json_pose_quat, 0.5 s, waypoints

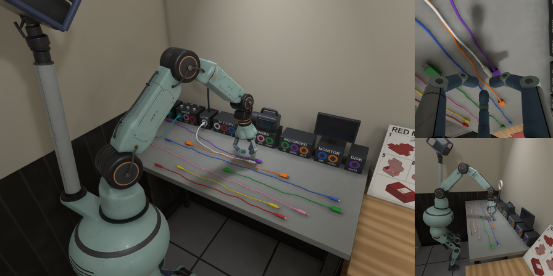R 488 -226 61, 1 -16 -99, 48 -87 15, 21, tips 0 -19 133, 16 9 132, -16 9 132. Base. Camera -436 -607 786, 70 46 -54, 52 -85 -4
{"arm": {"position": [0.488, -0.226, 0.061], "rotation": [0.080, 0.966, 0.247, -0.013], "gripper": 0.021, "thumb": [0.000, -0.019, 0.133], "index": [0.016, 0.009, 0.132], "middle": [-0.016, 0.009, 0.132]}, "base": [0.000, 0.000, 0.000]}

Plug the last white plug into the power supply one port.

{"arm": {"position": [0.488, -0.224, 0.011], "rotation": [0.078, 0.965, 0.252, -0.016], "middle": [-0.016, 0.009, 0.133]}}
